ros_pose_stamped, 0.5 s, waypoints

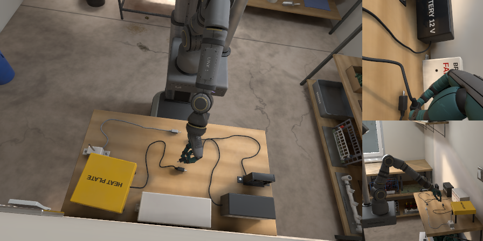R 542 3 55, 24 -45 -86, 88 48 -1, 1, tips 13 30 105, 13 50 105, 6 38 53. Base. Camera 754 -69 751, -46 6 -89, -8 99 11
pose: {position: {x: 0.5417, y: 0.0033, z: 0.0550}, orientation: {x: 0.492, y: 0.829, z: -0.137, w: 0.226}}
gripper: {position: 0.0015}
thumb: {thumb_x: 0.0128, thumb_y: 0.0299, thumb_z: 0.1046}
index: {index_x: 0.0131, index_y: 0.0501, index_z: 0.1053}
middle: {middle_x: 0.0056, middle_y: 0.0379, middle_z: 0.0529}
base: {forward: 0.0000, left: 0.0000, turn_left: 0.000}

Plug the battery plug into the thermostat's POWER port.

pose: {position: {x: 0.5877, y: -0.0287, z: 0.0647}, orientation: {x: 0.215, y: 0.939, z: -0.060, w: 0.261}}
gripper: {position: 0.0000}
thumb: {thumb_x: 0.0139, thumb_y: 0.0444, thumb_z: 0.0998}
index: {index_x: 0.0151, index_y: 0.0361, index_z: 0.1002}
middle: {middle_x: 0.0056, middle_y: 0.0379, middle_z: 0.0528}
